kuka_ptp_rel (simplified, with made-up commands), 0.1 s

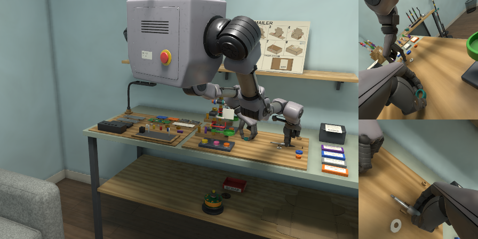R joints 37 -9 47 4 -49 -19, 667 -142 810, 0 0 -100, 94 35 0, 12, tips 15 34 124, 22 61 125, 5 60 125, -12 43 56, -28 40 50. L joints 43 -12 39 28 -72 -78, 597 43 807, 0 0 -100, -18 98 0, 19, tips 15 -27 124, 22 -62 125, 5 -61 125, -12 -43 56, -28 -40 51. Torso joints 591. Base. Camera -745 -732 1377, 69 65 -30, 69 -72 2

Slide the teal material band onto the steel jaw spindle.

R: GRIP(0.3)
R: SET_thumb({thumb_x -1.0, thumb_y -5.7, thumb_z 2.4})
R: SET_index({index_x 0.8, index_y 2.5, index_z 1.3})
R: SET_middle({middle_x 0.0, middle_y 1.6, middle_z 0.5})
L: GRIP(4.7)
